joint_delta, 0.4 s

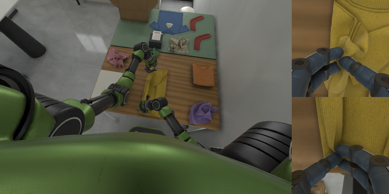R joints -40 -15 107 40 -63 121, 298 61 26, 0 14 -99, 0 -99 -14, 0, tips 0 -7 145, 12 3 146, -12 2 146. L joints -10 28 66 40 -89 96, 619 52 76, 0 0 -100, -9 -100 0, 0, tips 0 7 144, 12 -4 146, -12 -5 147. Torso joints 672. Base. Camera 88 8 871, 35 5 -93, 15 -99 0

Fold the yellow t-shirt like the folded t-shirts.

R500500499500500500500t500531479i500476485m500476485 L557458560492532570500t500471481i500524486m500525485 B500500500
